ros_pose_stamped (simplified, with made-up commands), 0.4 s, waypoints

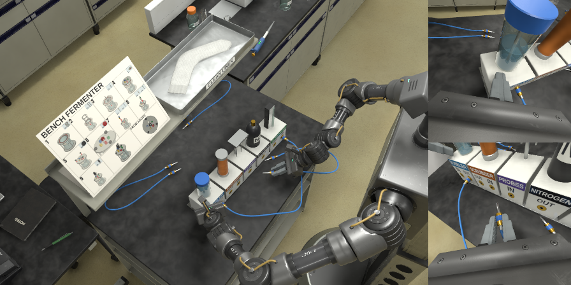R 480 -13 107, 66 39 -64, 50 -86 0, 13. L 665 255 130, 58 -53 -62, -68 -73 -1, 0. Base. Camera 194 841 1659, 31 -47 -83, -88 -47 -7
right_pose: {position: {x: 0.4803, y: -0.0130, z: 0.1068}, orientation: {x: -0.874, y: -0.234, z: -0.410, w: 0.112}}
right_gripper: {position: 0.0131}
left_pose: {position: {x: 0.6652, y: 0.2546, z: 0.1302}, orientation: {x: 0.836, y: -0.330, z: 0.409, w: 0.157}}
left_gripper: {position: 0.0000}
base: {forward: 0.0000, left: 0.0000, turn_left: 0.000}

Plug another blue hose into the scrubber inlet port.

right_pose: {position: {x: 0.4947, y: 0.0313, z: 0.0968}, orientation: {x: -0.899, y: -0.100, z: -0.421, w: 0.069}}
right_gripper: {position: 0.0005}
left_pose: {position: {x: 0.6628, y: 0.2574, z: 0.1133}, orientation: {x: 0.844, y: -0.331, z: 0.393, w: 0.155}}
